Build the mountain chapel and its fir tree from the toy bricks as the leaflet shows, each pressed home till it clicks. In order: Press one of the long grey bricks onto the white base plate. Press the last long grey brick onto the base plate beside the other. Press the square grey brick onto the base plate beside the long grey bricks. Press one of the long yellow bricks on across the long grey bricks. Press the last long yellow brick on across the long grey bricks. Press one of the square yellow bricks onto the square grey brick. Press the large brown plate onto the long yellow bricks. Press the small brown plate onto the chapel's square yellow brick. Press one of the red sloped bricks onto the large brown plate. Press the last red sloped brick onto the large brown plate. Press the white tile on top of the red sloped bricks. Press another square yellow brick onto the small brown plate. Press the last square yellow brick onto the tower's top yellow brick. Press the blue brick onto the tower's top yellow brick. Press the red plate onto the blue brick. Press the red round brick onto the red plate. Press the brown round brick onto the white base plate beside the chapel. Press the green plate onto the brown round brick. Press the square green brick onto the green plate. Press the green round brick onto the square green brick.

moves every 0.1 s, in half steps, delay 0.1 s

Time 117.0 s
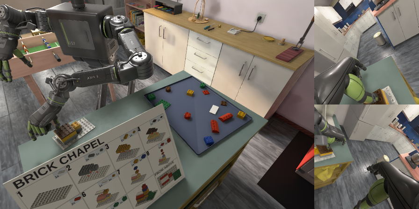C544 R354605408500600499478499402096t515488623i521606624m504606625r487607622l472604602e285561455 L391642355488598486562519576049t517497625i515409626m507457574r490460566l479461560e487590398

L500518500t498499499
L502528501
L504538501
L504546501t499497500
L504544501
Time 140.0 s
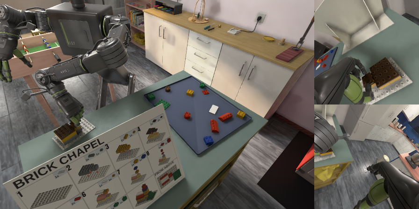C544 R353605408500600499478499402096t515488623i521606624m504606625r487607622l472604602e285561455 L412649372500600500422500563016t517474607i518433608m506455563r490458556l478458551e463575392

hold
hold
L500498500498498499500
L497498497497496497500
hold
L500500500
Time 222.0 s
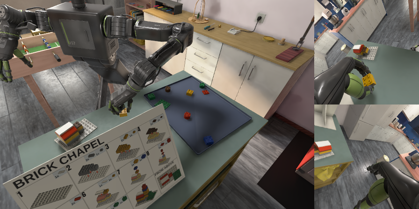C544 R354605408500600500478499402096t515488623i521606624m504606625r487607622l472604602e285561455 L463634378501600500599499515027t515475625i524432625m506432626r490457556l478458551e531576441

L417494492498538501500r500500501
L417494492498538501500t501490498i500504499m500505498
L417494492500538500500t501485497i500506499m500507498
L417496492500536500500t501482495i499508498m499509497e434482427
L417498492498536501500r500500499e432484434
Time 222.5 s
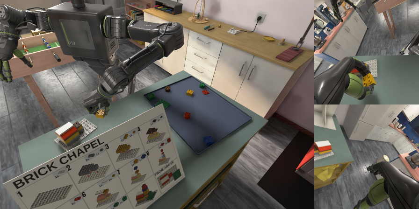C544 R354605408500600500478499402096t515488623i521606624m504606625r487607622l472604602e285561455 L441633375500600501598500478027t515474624i524432625m507432625r490457557l478458551e517570420

L419500492498536501500t501484496e426490437
L423502492500534500500t501485496i499507498m500508497
L430506495500532500500t501486496l500500499
L443516495498528501500t501486497m500508498
L455526496499520502500
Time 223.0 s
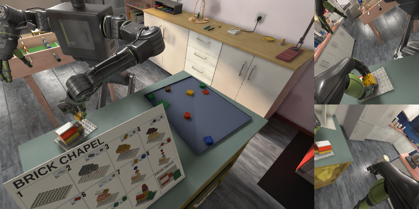C544 R354605408500600500478499402096t515488623i521606624m504606625r487607622l472604602e285561455 L420635373500600500585500448027t515474624i523432625m506432625r490457556l478458551e497568403

L477532498500510500500t501485497
L494530502500504500500t501485496
L501518504t501486497i500505499m500507498
Lt501488497m500506498
Lt501489497i500504499
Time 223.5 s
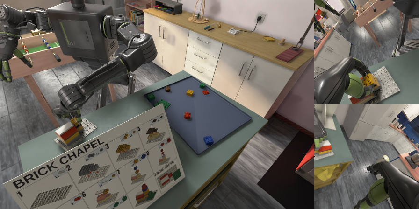C544 R354605408500600499478499402096t515488623i521606624m504606625r487607622l472604602e285561455 L415642372500600500581500442027t515474625i523432625m506432626r490457556l478458551e489573399

Lt501490498m500505498
Lt501491498
Lt501490498
L502498501t501488497m499506498
L504500501i499505499
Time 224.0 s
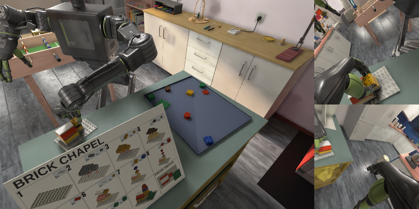C544 R354605408500600499478499402096t515488623i521606624m504606625r487607622l472604602e285561455 L415642372500600500581500442027t515475625i524432625m507432626r490457556l478458551e490573399

Lt500487497
Li499506499m500507498
Lt500486497
hold
L498498501502502499500t501487497e486494494
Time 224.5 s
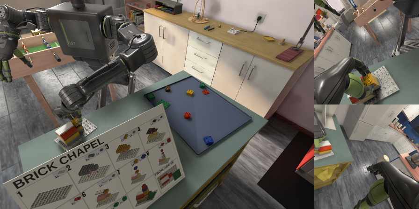C544 R354605408500600499478499402096t515488623i521606624m504606625r487607622l472604602e285561455 L416642372500600500581500442027t515474624i523432625m506432626r490457556l478458551e490573399

L491502498504506499500t501488497e476498490
L489502497502508499500t501490498i500505499m500506498
L494502500
L499502502t500491498i500504499
L501504502t500491498m500505498
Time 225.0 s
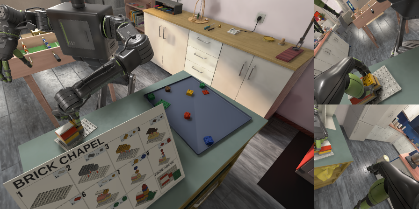C544 R354605408500600500478499402096t515488623i521606624m504606625r487607622l472604602e285561455 L414643371500600502579501438027t515474625i524432625m506432626r490457556l478458551e486573398

L501508502
L501512502t500492498l501500501
L501516502t501482495i499508498m499508497r500500502l501501502
L501522502t502469489i498514496m499514495
L502522501t504460483i498518494m499518493r500500501
